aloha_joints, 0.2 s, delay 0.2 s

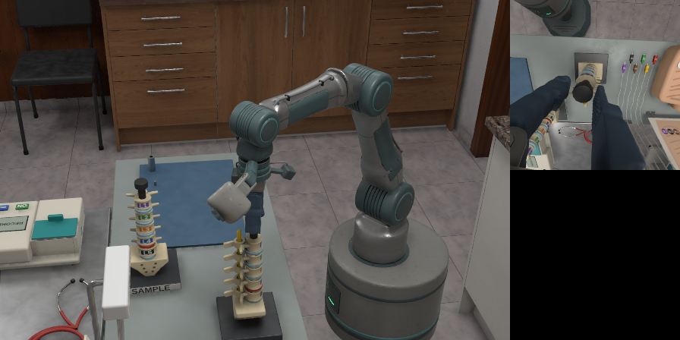R joints -39 16 71 0 92 54, 443 330 1145, 1 0 -100, 25 97 0, 41. Torso joints 34. Base. Camera 614 1538 2044, -12 -84 -53, -99 14 0
[-0.679, 0.284, 1.243, -0.007, 1.609, 0.935, 0.45, 0.034, 0.000, 0.000, 0.000]

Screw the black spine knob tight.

[-0.691, 0.242, 1.299, -0.004, 1.589, 0.095, 0.45, 0.034, 0.000, 0.000, 0.000]
